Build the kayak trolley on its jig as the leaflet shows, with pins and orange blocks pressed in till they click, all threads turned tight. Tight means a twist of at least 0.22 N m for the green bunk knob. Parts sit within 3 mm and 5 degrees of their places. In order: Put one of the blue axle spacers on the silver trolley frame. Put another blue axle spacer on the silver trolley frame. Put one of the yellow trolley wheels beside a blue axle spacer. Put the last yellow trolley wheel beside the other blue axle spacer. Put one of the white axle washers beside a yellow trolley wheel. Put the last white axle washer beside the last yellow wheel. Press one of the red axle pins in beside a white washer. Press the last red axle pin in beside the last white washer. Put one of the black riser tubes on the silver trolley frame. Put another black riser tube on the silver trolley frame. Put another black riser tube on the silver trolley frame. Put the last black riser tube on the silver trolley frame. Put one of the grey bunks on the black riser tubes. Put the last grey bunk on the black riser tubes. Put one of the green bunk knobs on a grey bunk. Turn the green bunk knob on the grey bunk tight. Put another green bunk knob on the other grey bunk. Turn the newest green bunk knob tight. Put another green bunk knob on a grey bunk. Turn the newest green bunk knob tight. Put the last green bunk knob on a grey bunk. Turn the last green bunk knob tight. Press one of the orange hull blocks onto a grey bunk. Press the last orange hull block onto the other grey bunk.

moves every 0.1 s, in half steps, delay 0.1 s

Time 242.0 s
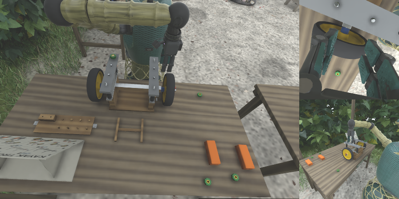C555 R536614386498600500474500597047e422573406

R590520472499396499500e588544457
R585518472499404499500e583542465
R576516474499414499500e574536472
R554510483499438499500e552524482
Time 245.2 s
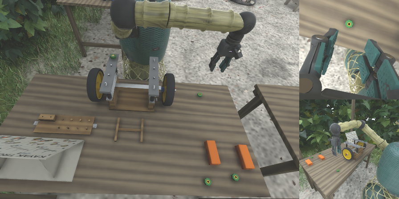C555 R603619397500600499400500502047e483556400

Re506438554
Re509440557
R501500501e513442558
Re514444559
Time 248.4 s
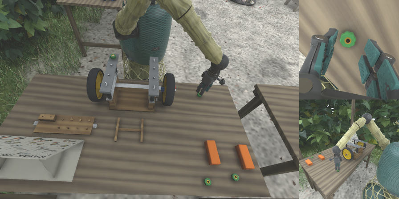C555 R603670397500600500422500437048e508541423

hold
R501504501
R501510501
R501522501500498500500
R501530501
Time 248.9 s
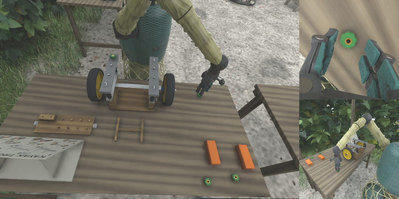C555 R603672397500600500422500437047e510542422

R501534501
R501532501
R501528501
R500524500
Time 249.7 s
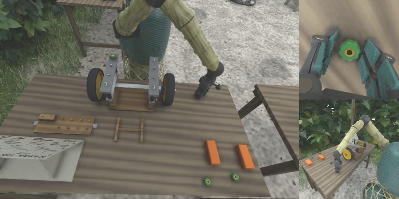C555 R603682398500600500423500437048e514547420

R500500500500500500471
hold
hold
hold
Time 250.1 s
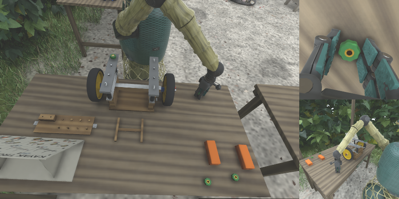C555 R603682397500600500423500437031e514547420

hold
hold
R500490500
R500480500
R500466500
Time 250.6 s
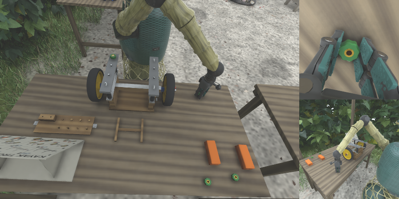C555 R603681397500600500423500437030e513546420

R499454501
R489442503
R477436503e460464520
R463434506
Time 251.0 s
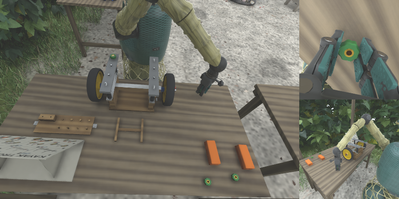C555 R602670398500600499423500437030e506540424

R448436507
R431436510
R418434511
R411432513501498501500
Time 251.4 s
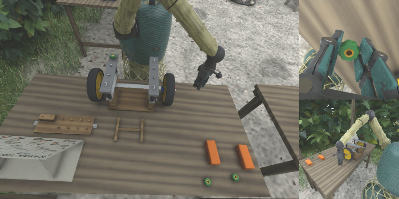C555 R589656400500600499423500437030e489530428

R405430513
R400430513
R395430514501498501500e385466541
R393428514e380472544
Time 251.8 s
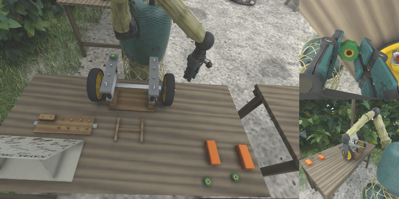C555 R568641403501600500423500436030e465522436

R387426514500498503500
R384428514
R387428514
R394432516501498501500
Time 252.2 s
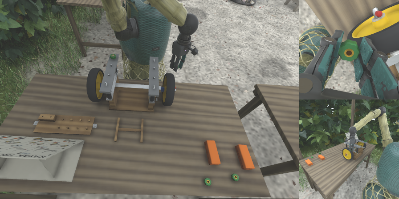C555 R541623407501600500424500435030e436520447

R401438514
R414452510e395530517
R432464509e404548486
R452482506500498503500e429546475
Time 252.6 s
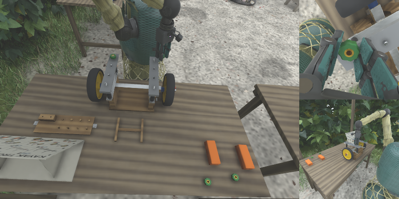C555 R522612410501600500425501434030e412527451

R469496503e456534479
R486508503e476524479
R496516501e487520476
R499514499e491518475
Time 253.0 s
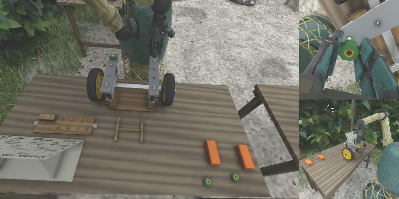C555 R518612411500600500425500434030e405533446

R500508500e493516479
Re496510487
R503500500
R503500500
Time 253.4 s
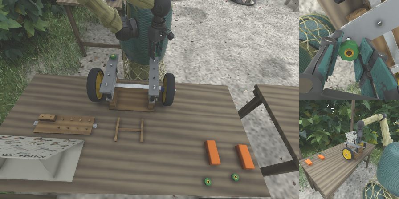C555 R517614411500600500425500434030e404535443

hold
hold
R500502500500498500500e497510489
R501504501500494500500e493520476
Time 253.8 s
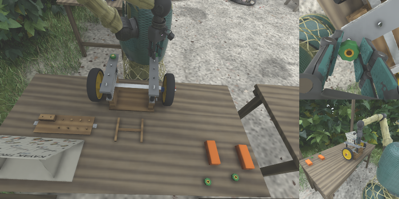C555 R518614411500600500425500433030e403536442

R503510500500488500500e490532462
R503514500500484500500e489540452
R501518499501484501500e490536456
R500518500501488501500e493528467
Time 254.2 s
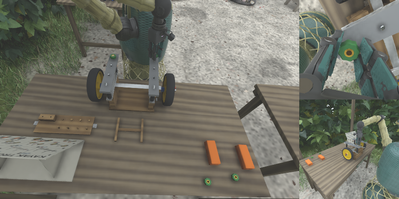C555 R518616411500600500432500427030e401543434

R501516501500494500500e494526475
R501514501e494522477
R501512501e496520479
R500510500e496520479
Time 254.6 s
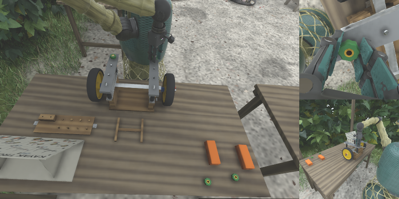C555 R518620411500600500435500424030e400548429

R500508500e496520479
R500506500500504500500e497516486
R503502500500526500500e501500501
R503502500500554500500
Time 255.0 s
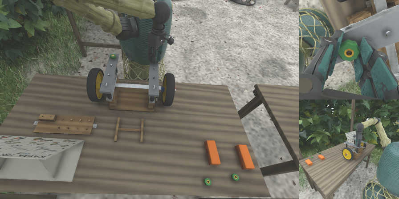C555 R518621411500600500432500426030e400550426

R503504500500580500500
R503504500500596500500
R503504500500604500500
R503504500500606500500e521448552
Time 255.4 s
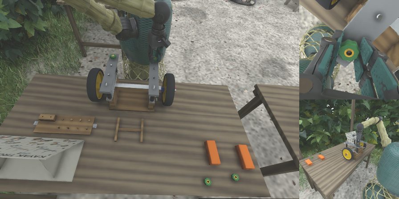C555 R518621411500600500402500479030e403541435

R503504500500608500500
R503504500500608500500
R503504500499608501500
R503504500499606501500e538448564
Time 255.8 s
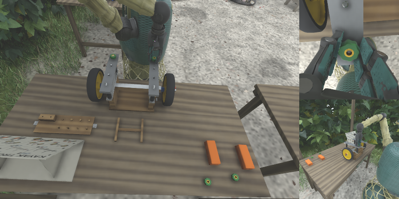C555 R518621411500600500417500556030e410529449

R503504500499604501500e525470537
R503504500499604501500e511488514
R503504500500602500500e506494503
R503504500500602500500e506496500
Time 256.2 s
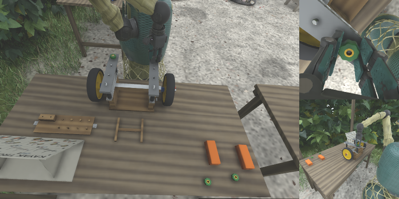C555 R518621411500600500480500598030e412525453

R503504500499602501500e504498499
R503504500499602501500e503500497
R503504500500602500500e504498499
R503504500500602500500e504498501
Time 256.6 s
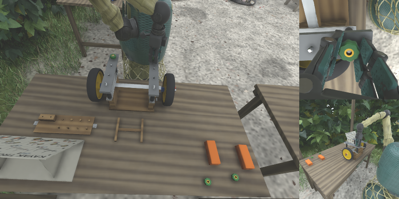C555 R518621411500600500553500585030e412525453

R503504500499602501500e504500501
R503504500499602501500e503500497
R503504500499602501500e504498499
R503504500499602501500e506496500
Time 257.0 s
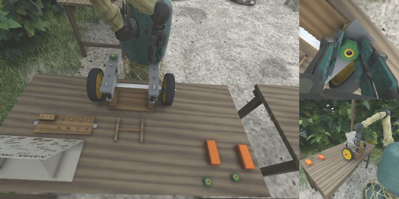C555 R518621411500600500599500516030e412525453

R503504500499602501500e504498501
R503504500499602501500e506498500
R503504500500602500500e506498500
R503504500500602500500e506496500
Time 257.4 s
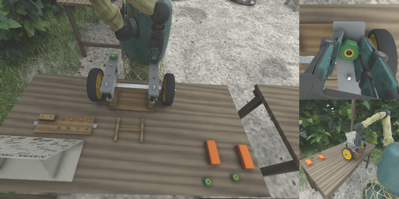C555 R518621411500600500588500452030e412525453

R503504500499596501500e506498500
R503504500500582500500e504500499
R503504500500562500500e504500499
R503504500500534500500
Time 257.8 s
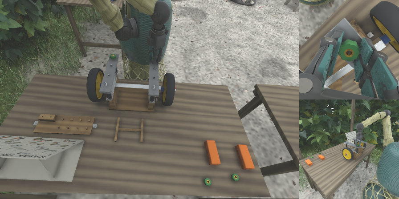C555 R518621411500600500540500408030e413525454

R503504500500512500500
hold
hold
R501500499
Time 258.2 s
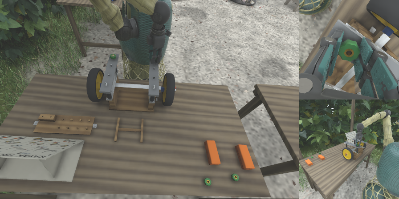C555 R518621411500600500531500405030e413525454

hold
hold
hold
R500500500
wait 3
R503502500501474501514e470540445
R503504500501444501500e448580397
R500502497501420499500e452582404
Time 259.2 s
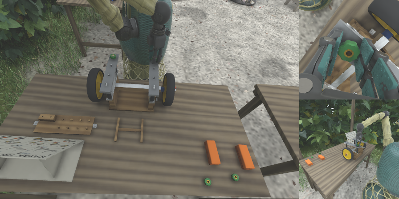C555 R518622411499600500549500413045e407533444

R500500500500402500500e466568426
R501498504500396500500
R501502501501396501500e483554446
R500502500501396501500
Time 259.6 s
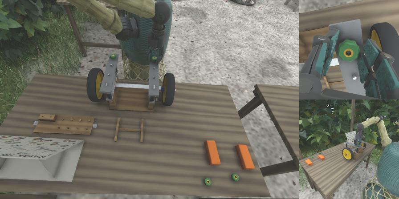C555 R518622411499600500596501471044e401546430

R500502500503394500500e489548455
R501498501501394499500e490548456
R501500499500396500500
R500502500500396500500e497542463
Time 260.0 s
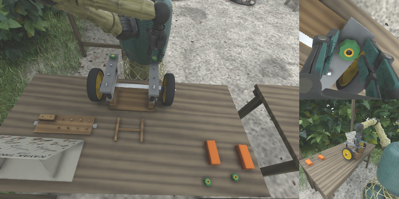C555 R518622410499600500588501548044e399555421

R501500501501396501500
R501500501501400501500
R501500501500406500500
R501500501500404500500
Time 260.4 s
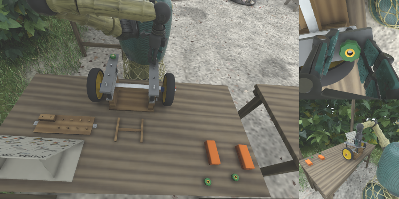C555 R518622411499600499531501595044e398563415

R500500500500398500500
R500500500503396500500e500538475
R500500500503396500500
R500500500500396500500e501538473
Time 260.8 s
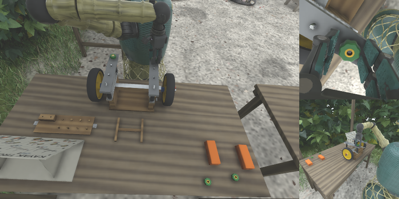C555 R518622411499600500455500589044e398570410

R501500501500394500500
R501502501500394500500
R503500500500396500500e504534476
R500500500500396500500
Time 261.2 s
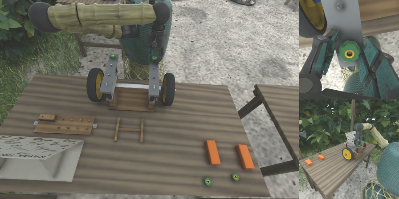C555 R518622411500600499405500530044e399577405

R500500500501396501500e506534477
R500500500501394501500
R501500501500394500500
R501500501500408500500e507528482
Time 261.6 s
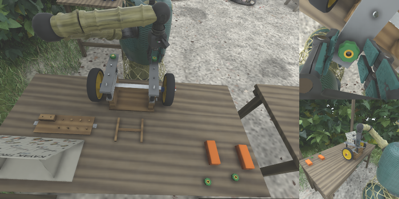C555 R518622411500600500412499453044e400584400

R501500501500426500478
R501502499501472501500
R500500500500526500500
R500498500500570500500e493482513
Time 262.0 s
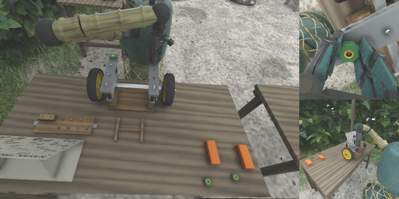C555 R518622411500600500420500440030e401586399

R500498500500594500500
R500498500500604500500e493470518
R501498501500606500490
R501498501500606500500e496468521
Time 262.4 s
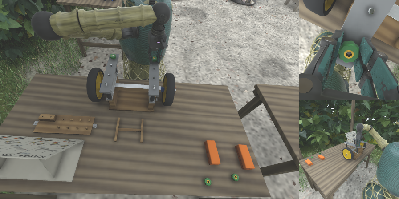C555 R518622410500600500400500504030e399580403

R501498501499606501500
R501498501499606501500e496468521
R501498501499604501500
R503498500499604501500e497466523
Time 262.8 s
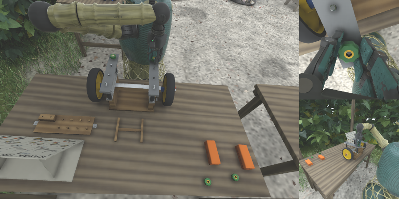C555 R518622411500600500433500574030e398573408

R503498500499606501500
R503500500499606501500e500462525
R503500500499606501500
R503500500499606501500e503462528
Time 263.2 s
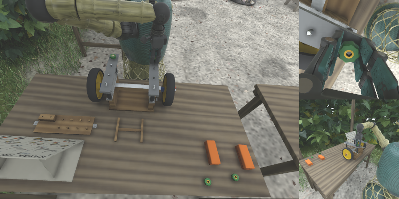C555 R518622411499600500516500599030e398565414

R504500499497606500500
R504500499499604501500e504460530
R504500499499604501500
R504500499499606501500e507458533
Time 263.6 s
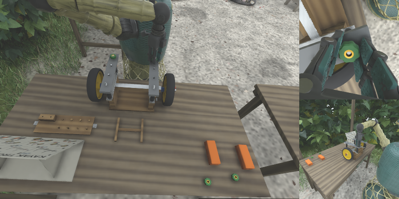C555 R518622411499600501575500566030e399557421

R503500497497606500500
R503500497499606501500e511452542
R503500497499606501500e514452542
R503500497497606503500
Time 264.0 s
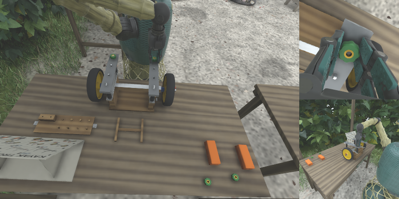C555 R518622411500600501600500491030e400547429

R503500497497604503500e521444552
R501500499499604501500
R501500499499606501500e528444557
R501500499499594501500e518470530
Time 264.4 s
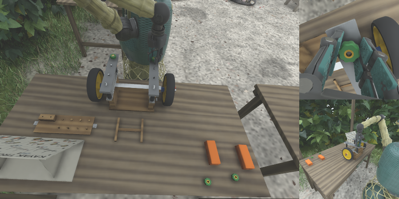C555 R518622411500600500564500423030e405536441

R501500499499576501500e510486513
R501500499500546503500
R501500499500518503500
hold
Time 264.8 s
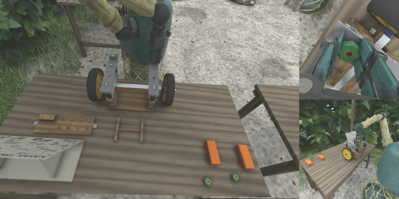C555 R518622411500600500531500405030e407533443

R500500500500500500500
hold
R500500500500498500514
R500500500500480500500e490522476
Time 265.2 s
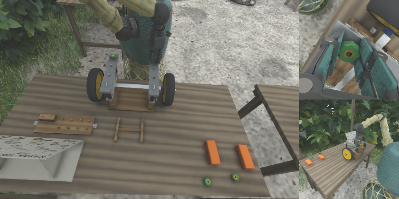C555 R518622411500600500533500405044e406533443

R500500500501454501500e476552442
R500500497501428501500e474562432
R500500497500406500500
R501500501500396500500e484552451
